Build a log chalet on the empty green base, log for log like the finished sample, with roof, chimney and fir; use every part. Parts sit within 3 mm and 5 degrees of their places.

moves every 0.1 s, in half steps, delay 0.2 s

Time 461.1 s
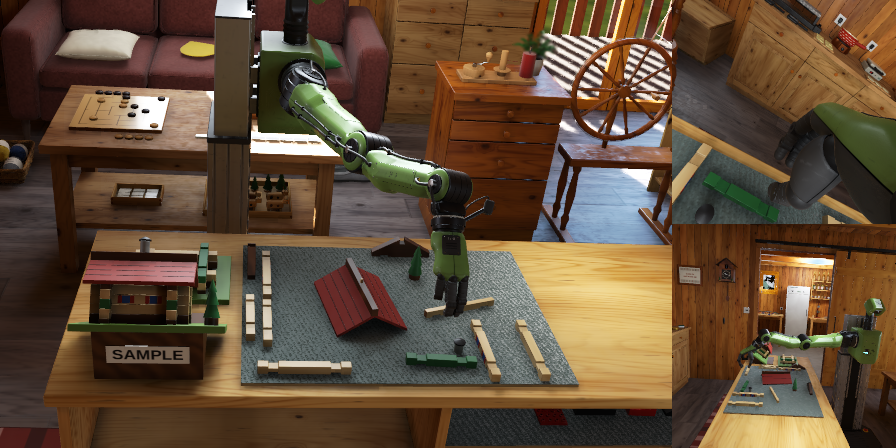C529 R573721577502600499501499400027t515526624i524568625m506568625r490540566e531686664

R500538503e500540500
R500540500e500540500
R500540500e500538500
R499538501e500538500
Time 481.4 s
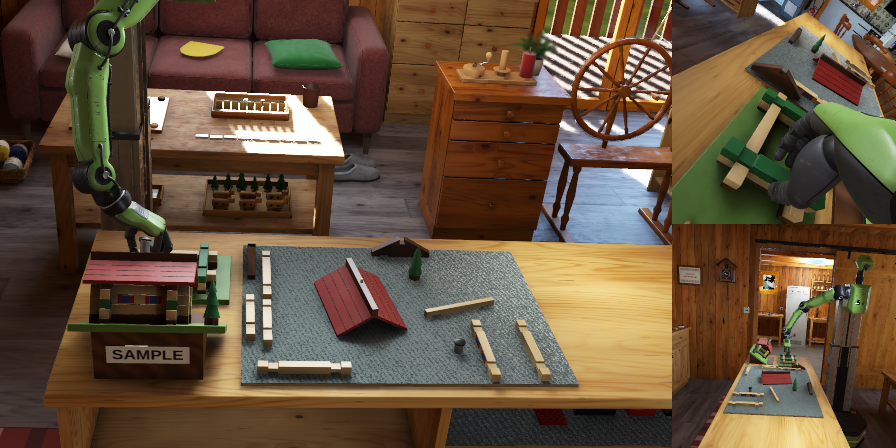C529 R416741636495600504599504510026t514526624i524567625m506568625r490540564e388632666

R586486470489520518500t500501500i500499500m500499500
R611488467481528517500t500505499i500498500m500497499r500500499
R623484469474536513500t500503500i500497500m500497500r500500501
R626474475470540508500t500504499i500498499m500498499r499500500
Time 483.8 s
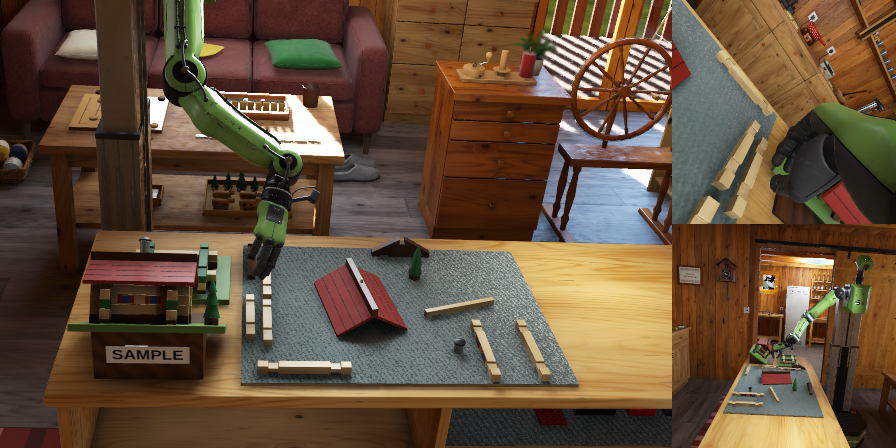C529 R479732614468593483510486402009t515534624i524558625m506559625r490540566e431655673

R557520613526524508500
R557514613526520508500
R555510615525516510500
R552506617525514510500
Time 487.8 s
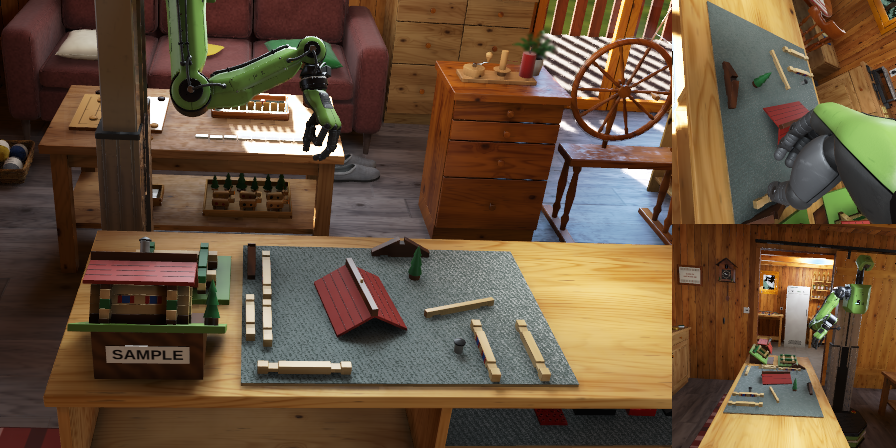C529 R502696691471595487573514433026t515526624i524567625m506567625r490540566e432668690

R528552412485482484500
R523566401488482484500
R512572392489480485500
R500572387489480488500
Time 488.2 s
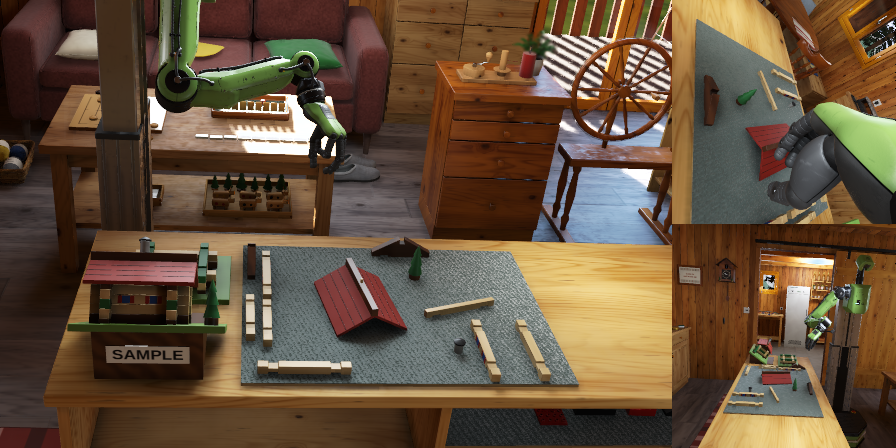C529 R508702676484595474582498443026t515526624i524567625m506567625r490540566e425662680

R487566385492480491500
R476560384495478491500
R465552381496478493500
R455540382499478496500
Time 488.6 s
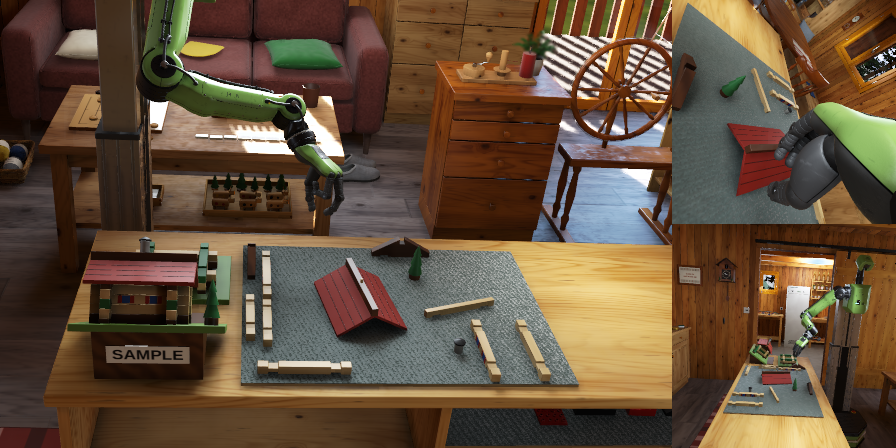C529 R508717652495594467589489456026t515526624i524567625m506567625r490540566e419652670

R448528386500478497500
R444516391501480499500
R441504397503480500500
R437494403503480503500
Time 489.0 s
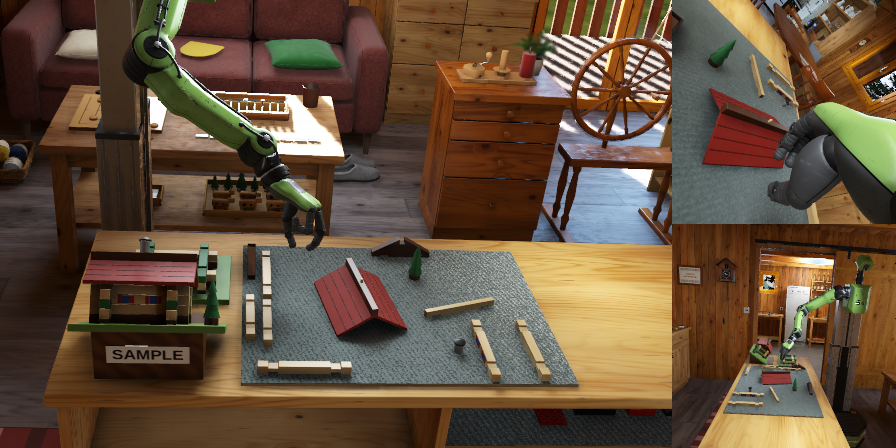C529 R498725628503594466595486471026t515526624i524567625m506567625r490540566e415640662

R434484409503480503500
R433472415506480503500
R432460422507480505500
R433450429507482505500
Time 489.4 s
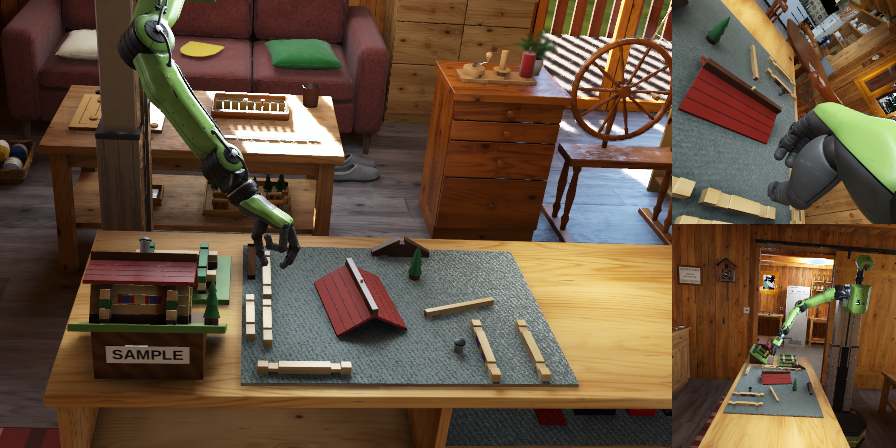C529 R485723608507595469598488484026t515526624i524567625m506567625r490540566e415631657

R434442436508482506500
R436432445510482508500
R440424452508482509500
R444420459508484509500
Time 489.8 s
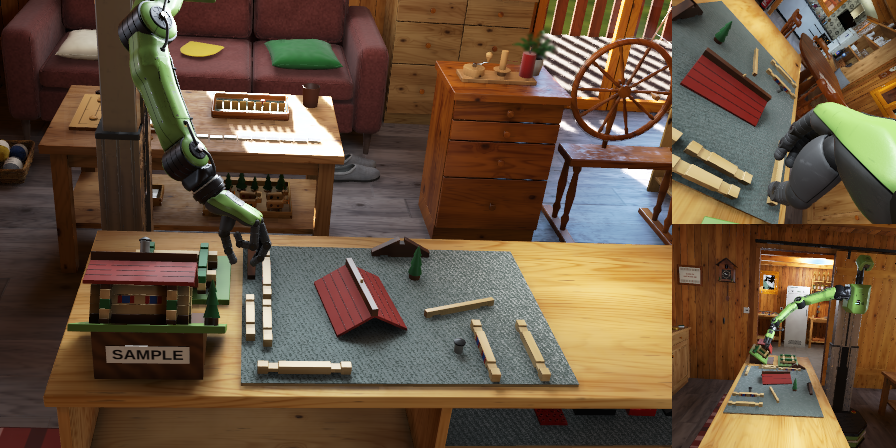C529 R470712594507597475600492497026t515526624i524567625m506567625r490540566e416623654

R453426472508486509500
R464436481507490507500
R474446489507492507500
R476448492505492506500
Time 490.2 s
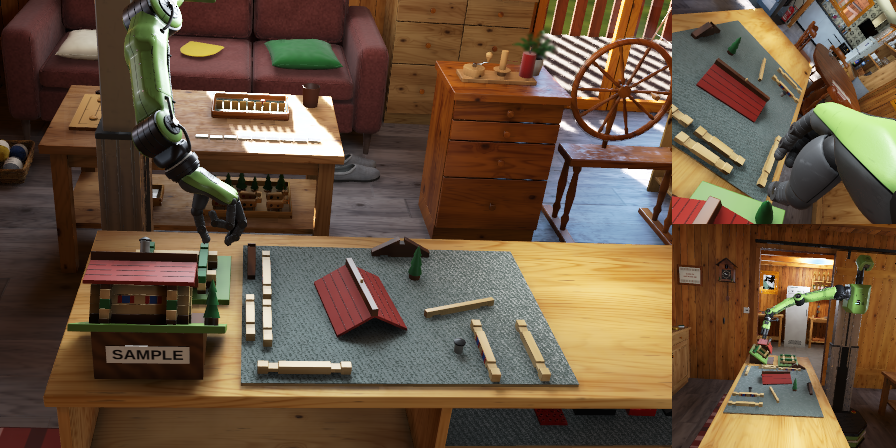C529 R459696586504598482600498509026t515526624i524567625m506567625r490540566e419616651

R482460495504494504500
R490480498
hold
R499500501500500500500
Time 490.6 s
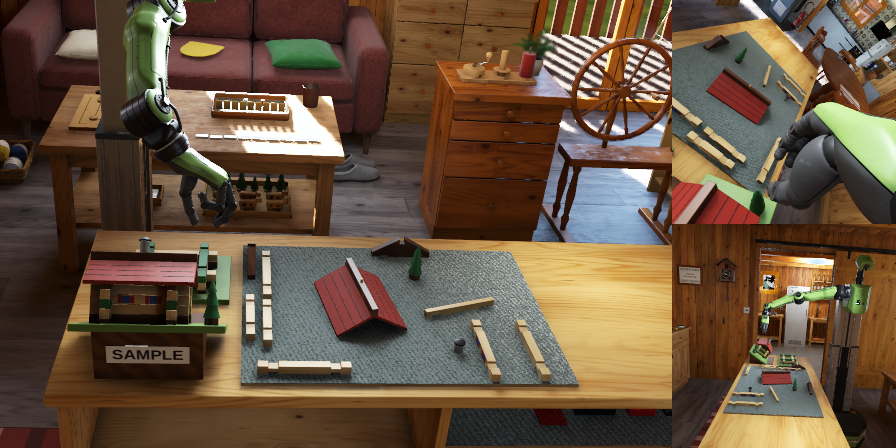C529 R455687584501599485599501513026t515526624i524567625m506567625r490540566e421613651

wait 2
R501500501 B502500500
B507500500
B514500500
B522500500
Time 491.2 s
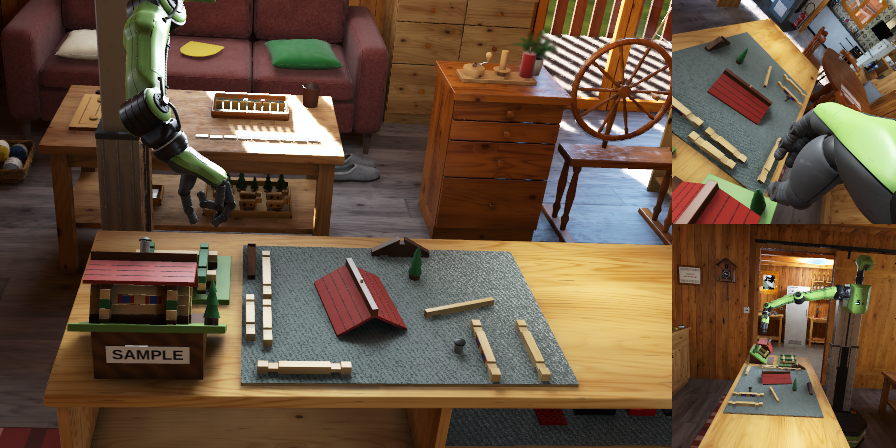C529 R455687584501599485599501514026t515526624i524567625m506567625r490540566e422613651

B530500499
B538500499
B545500499
B551500500
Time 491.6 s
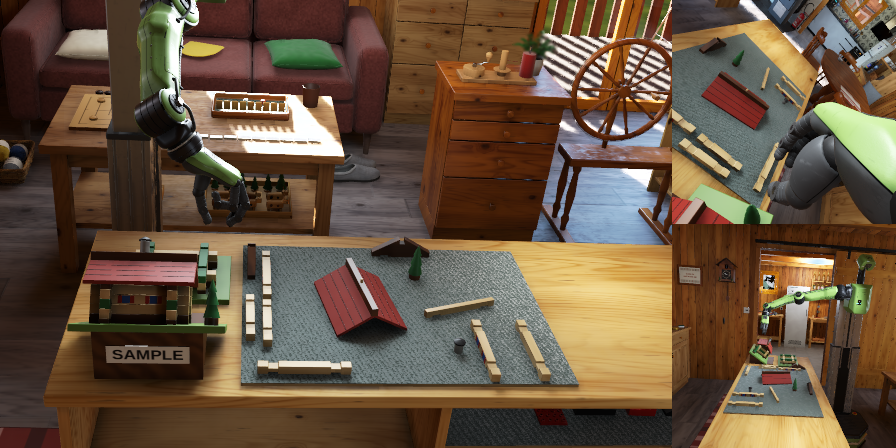C529 R463687585501599485599501513026t515526624i524567625m506567625r490540566e430613651

B556500499
B561500499
B565500499
B569500499
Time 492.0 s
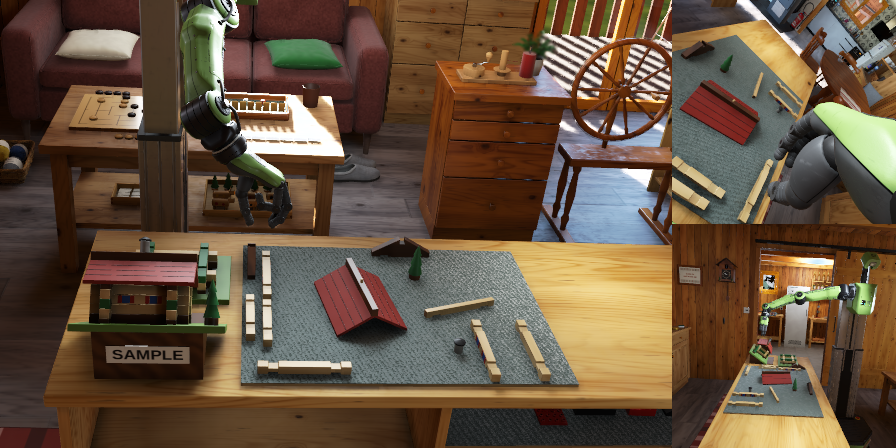C529 R483687587501599485599501513026t515526624i524567625m506567625r490540566e450613653

B571500499
B573500499
B574500499
B575500498
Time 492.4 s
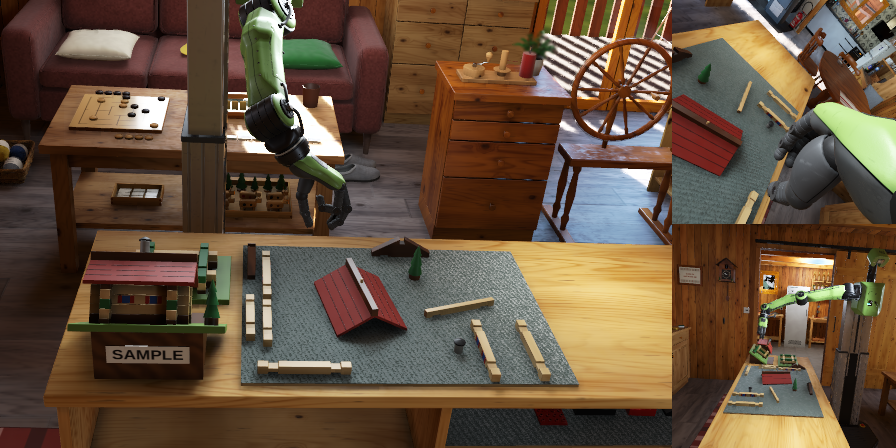C529 R511687589501599485599501513026t515526624i524567625m506567625r490540566e479613656

B573500498
B572500499
B569500499
B566500499
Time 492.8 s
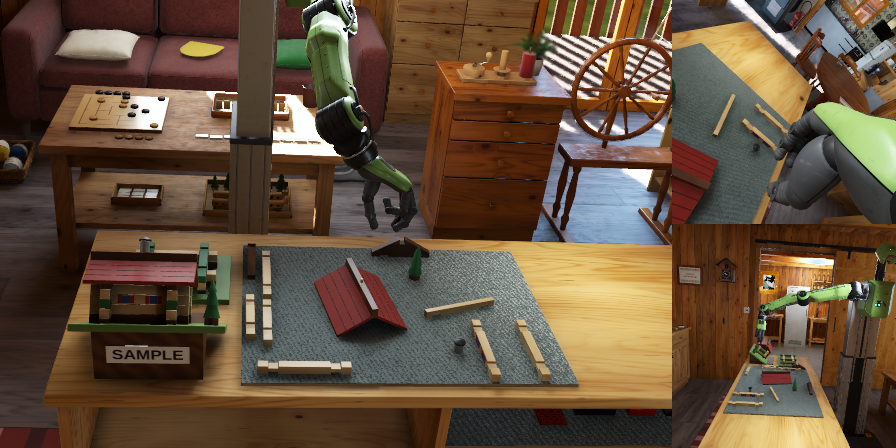C529 R542687592501599485599501513026t515526624i524567625m506567625r490540566e509613658

B562500499
B557500499
B551500499
B545500499
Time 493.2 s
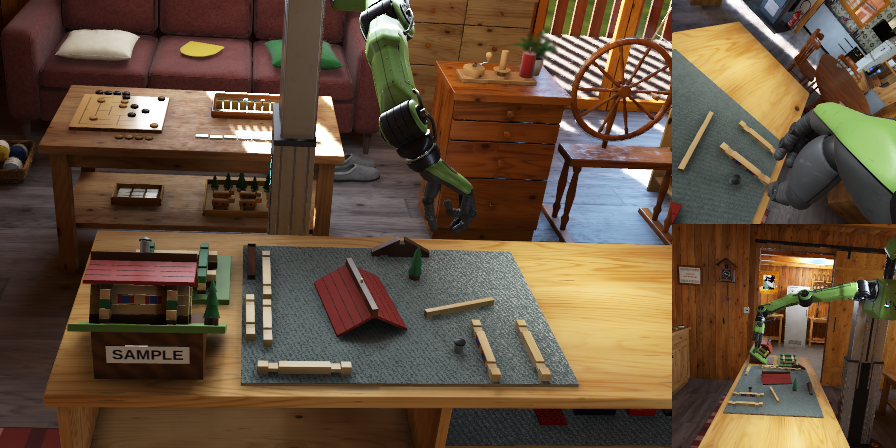C529 R569687594501599485599501512026t515526624i524567625m506567625r490540566e537613661

B539500500
B532500500
B524500500
B516500499
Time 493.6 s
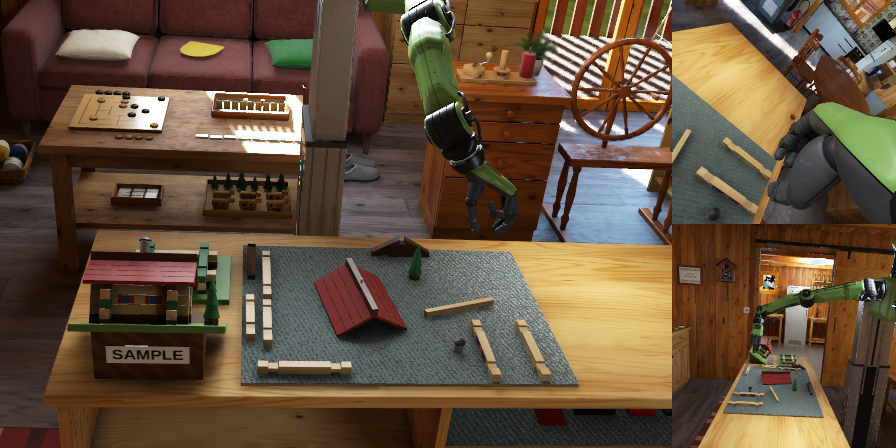C529 R589687596501599485599501512026t515526624i524567625m506567625r490540566e556613662

B508500500
hold
hold
hold
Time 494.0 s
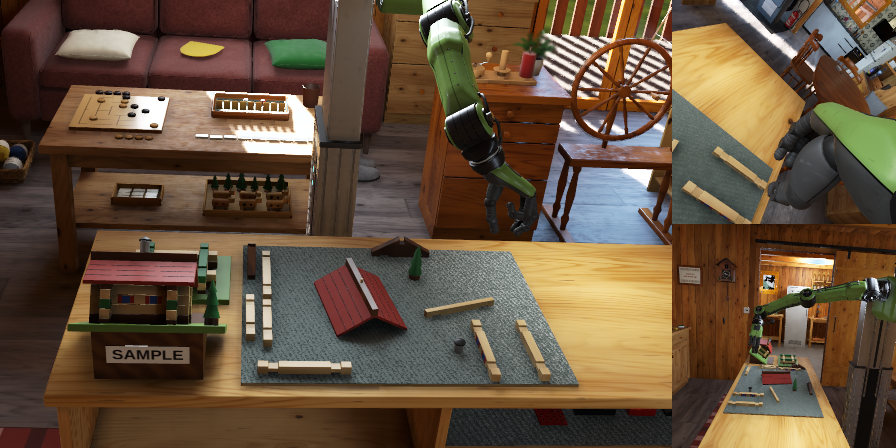C529 R596687596500599485599501512026t515526624i524567625m506567625r490540566e563613663

hold
hold
hold
hold
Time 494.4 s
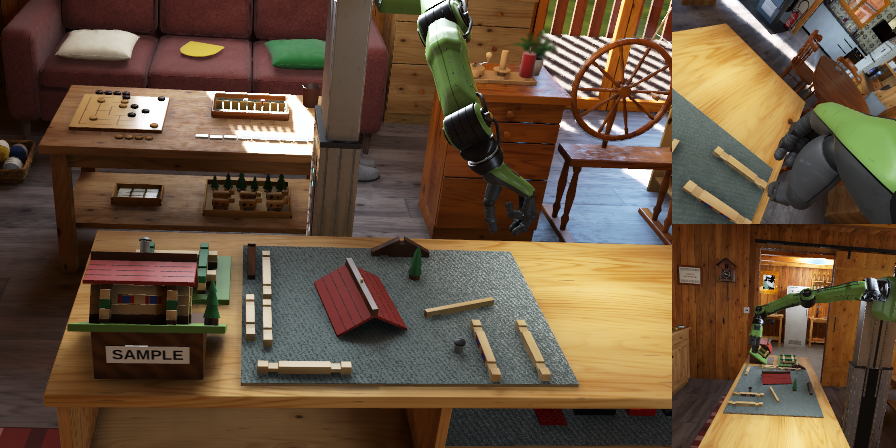C529 R595687596501599485599501512026t515526624i524567625m506567625r490540566e563613663

R499502501
R498512504
R497526506499502499500
R498532507497502497500
